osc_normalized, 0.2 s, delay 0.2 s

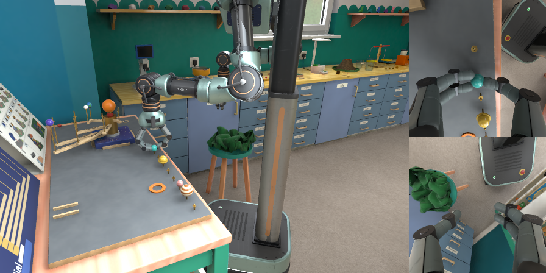R 174 -254 46, 0 -3 -100, 13 99 -3, 60, tips 0 -39 146, 12 38 146, -12 38 146. L 321 322 35, 0 0 -100, -87 -49 0, 14, tips 0 17 129, 12 -13 130, -12 -15 131. Base. Camera -64 1181 477, 21 -90 -39, -97 -23 1

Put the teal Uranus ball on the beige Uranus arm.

[0.000, 0.000, 0.000, 0.000, 0.000, 0.000, 0.05, 0.000, 0.000, 0.000, 0.000, 0.000, 0.000, 0.000, 0.000, 0.000, 0.039, 0.013, 0.086, 0.000, 0.000, 0.000, 1.00, 0.000, 0.000, 0.000, 0.000, 0.000, 0.000, 0.000, 0.000, 0.000, 0.000, 0.000, 0.000]
